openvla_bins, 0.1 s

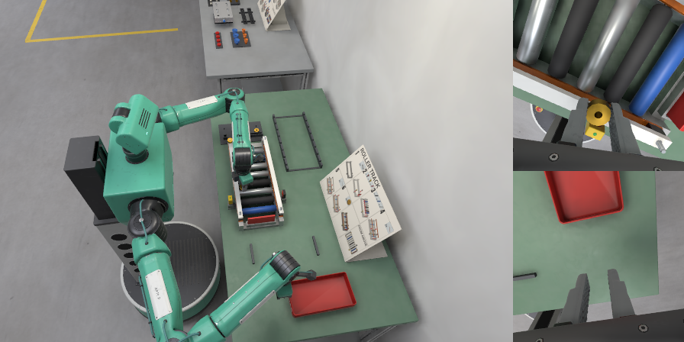R 77 407 1150, -3 60 80, 15 79 -59, 22. L -61 68 1482, -3 60 80, 42 73 -53, 25. Base. Camera 1350, 3 -61 -80

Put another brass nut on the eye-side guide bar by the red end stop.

128 128 128 128 128 128 52 128 142 115 129 115 110 1 128 128 128
